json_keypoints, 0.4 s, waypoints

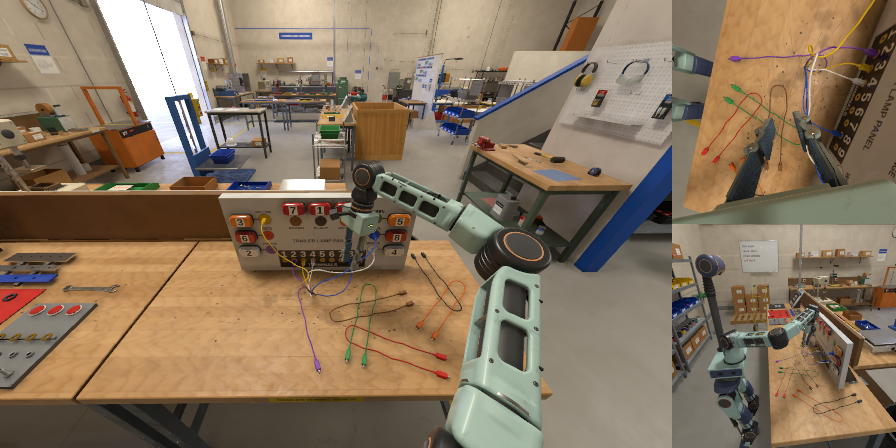R 541 89 228, -10 14 -98, 83 56 -1, 34. Base. Head 0 34. Camera 9 135 728, 83 0 -56, 0 -100 0
{"arm": {"points": [553.6, 71.5, 346.3, 519.0, 73.5, 228.3, 563.9, 103.6, 228.0]}, "base": [0.0, 0.0, 0.000], "head": [0.000, 0.595]}

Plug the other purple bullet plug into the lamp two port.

{"arm": {"points": [520.9, 117.5, 316.7, 484.9, 102.1, 200.1, 506.3, 151.7, 199.5]}, "base": [0.2, 0.0, 0.000]}
